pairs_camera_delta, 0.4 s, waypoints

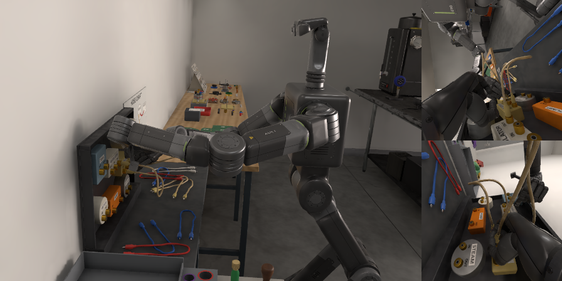R -277 110 1392, -76 65 -2, -1 -5 -100, 0, tips 17 41 106, 20 50 108, 7 46 62, -10 43 56, -22 42 51. L -252 51 1277, -49 38 79, -83 9 -55, 5, tips 18 -32 106, 18 -62 108, 7 -43 74, -10 -40 66, -22 -39 60. Base. Camera 1513, 4 -95 -29

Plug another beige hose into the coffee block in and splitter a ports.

R: position x=-7 y=+1 z=+1 thumb thumb_x=+1 thumb_y=+11 thumb_z=-6 index index_x=+2 index_y=-10 index_z=-7 middle middle_x=+0 middle_y=+0 middle_z=+0 ring ring_x=+0 ring_y=+0 ring_z=+0 little little_x=+1 little_y=-1 little_z=+1 | L: position x=+0 y=+0 z=+0 grip=+1 thumb thumb_x=+0 thumb_y=+1 thumb_z=+0 index index_x=+0 index_y=+0 index_z=+0 middle middle_x=+0 middle_y=+0 middle_z=+0 ring ring_x=+0 ring_y=+0 ring_z=+0 little little_x=+0 little_y=+0 little_z=+0
